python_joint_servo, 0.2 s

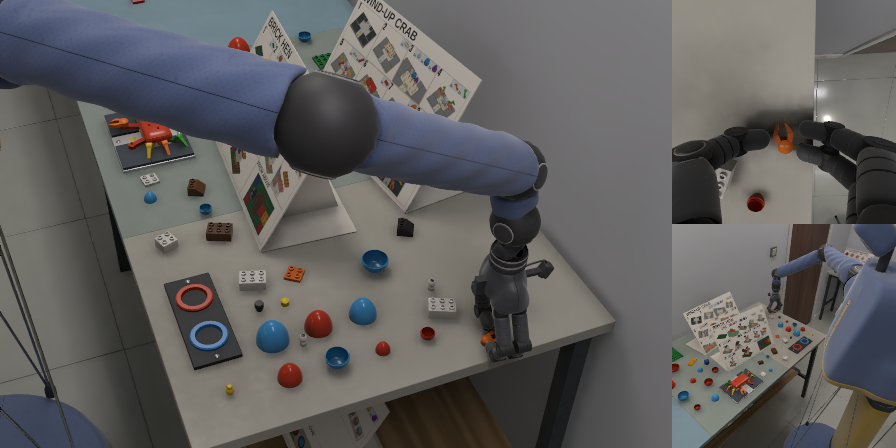R joints 91 73 -126 74 -55 9 -144, 621 -832 806, 0 1 -100, -53 -85 0, 32, tips 0 -28 159, 15 27 161, -15 26 160. Torso joints 818. Base. Camera -355 -1361 1999, 55 51 -66, 68 -73 1
arm.servo_j([1.580, 1.274, -2.204, 1.299, -0.965, 0.159, -2.512])
arm.gripper.move(0.032)
arm.move_thumb(0.000, -0.028, 0.159)
arm.move_index(0.015, 0.027, 0.161)
arm.move_middle(-0.015, 0.026, 0.160)
torso.move(0.818)
base.move(0.000, 0.000, 0.000)

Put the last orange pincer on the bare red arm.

arm.servo_j([1.570, 1.270, -2.203, 1.296, -0.954, 0.160, -2.509])
